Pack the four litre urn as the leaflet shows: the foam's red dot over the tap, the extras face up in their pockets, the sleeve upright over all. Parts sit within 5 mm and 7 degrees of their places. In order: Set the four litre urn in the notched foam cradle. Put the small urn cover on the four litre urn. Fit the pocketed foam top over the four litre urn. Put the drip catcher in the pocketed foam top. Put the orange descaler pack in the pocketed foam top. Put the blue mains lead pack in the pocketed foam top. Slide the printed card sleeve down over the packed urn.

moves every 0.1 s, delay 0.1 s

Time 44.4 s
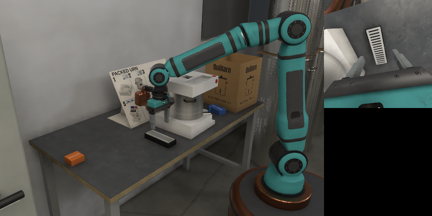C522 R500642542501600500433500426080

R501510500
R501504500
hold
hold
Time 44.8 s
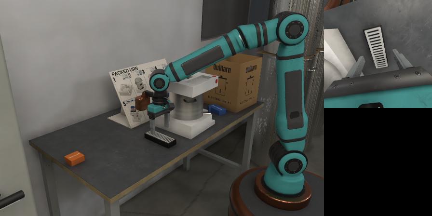C522 R500647542500600500433500426080

hold
R501505500
R501513501
R501520501
R501522501
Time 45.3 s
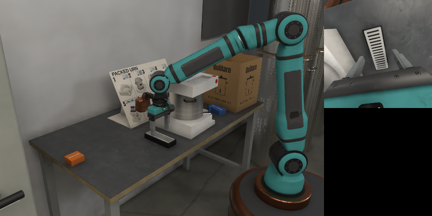C522 R500649542500600500433500426080

R501518500
R501513500
hold
hold
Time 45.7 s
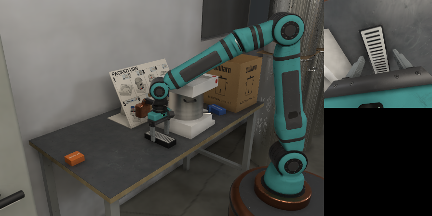C522 R500656542501600500433500426080

hold
R501499500500500501460
R501499500500500501460
R501499500500500500460
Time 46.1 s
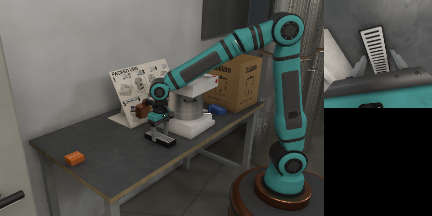C522 R500656542500600500433500426057

R501498500500500500490
R501498500500500500490
R501498500500500500490
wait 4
R501492500
